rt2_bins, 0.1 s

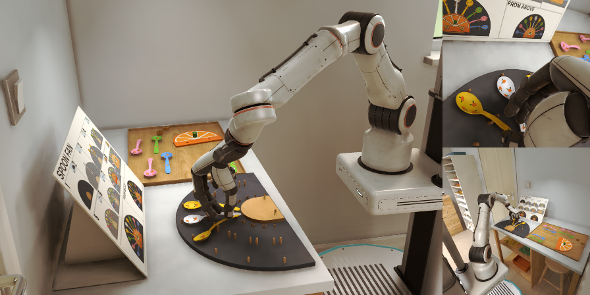R 633 312 58, -17 5 -99, 68 -71 -15, 20, tips 21 46 176, 34 87 178, 9 87 178, -14 57 94, -31 55 84. Base. Camera 732 1252 627, -10 -91 -39, -99 12 -2

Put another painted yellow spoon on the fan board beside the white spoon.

0 127 128 124 129 130 128 217 128 128 128 128 128 128 128 128 128 128 128 128 128 128 128 128 128 128
